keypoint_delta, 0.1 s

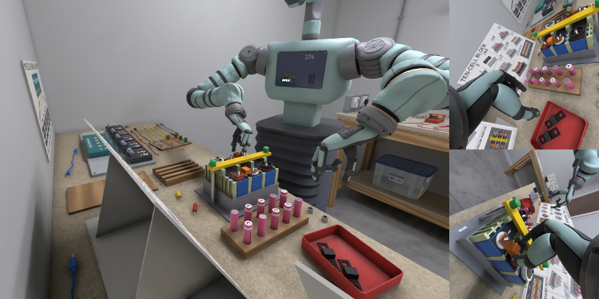R 49 250 684, -24 95 -23, 58 -5 -82, 18, tips 12 18 104, 13 60 105, 5 37 57. L 218 201 403, 1 100 -1, 100 -1 -4, 29, tips 13 -11 105, 13 -68 106, 5 -37 63. Base. Camera 378, 1 34 94, 100 -2 0

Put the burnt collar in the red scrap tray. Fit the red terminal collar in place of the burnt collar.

R498477500497500504502499496t500499501i500502500m500500503 L478501552503501505494500500t500500500i500500500m500500500 B500500500
